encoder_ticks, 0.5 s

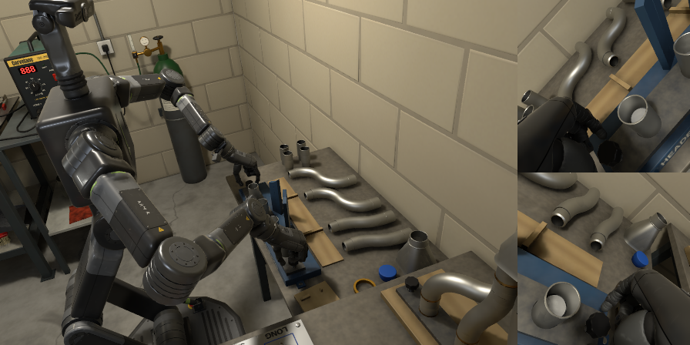R joints 39 62 -73 112 20 -60 76, 416 -292 64, -1 -1 -100, 99 -16 -1, 27, tips 15 18 124, 15 76 126, 7 44 74, -10 40 66, -21 39 59. L joints 70 46 -110 112 20 -52 82, 417 146 65, 0 0 -100, -96 27 0, 26, tips 15 -18 124, 15 -76 126, 7 -44 74, -10 -40 66, -22 -39 59. Torso joints 368. Base. Camera 181 -1060 876, 19 82 -53, 94 -31 -13
2495,2750,1220,3326,2276,1366,2918,27,15,18,124,15,76,126,7,44,74,-10,40,66,-21,39,59,2844,2568,792,3321,2277,1457,2984,26,15,-18,124,15,-76,126,7,-44,74,-10,-40,66,-22,-39,59,368,0,0,2048

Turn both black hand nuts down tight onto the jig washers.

2684,2823,1014,3223,2713,1759,2215,23,15,21,124,15,71,126,7,44,74,-10,40,65,-21,39,59,2788,2524,853,3330,2264,1260,3148,23,15,-21,124,15,-71,126,7,-44,75,-10,-40,65,-21,-39,59,367,0,0,2048
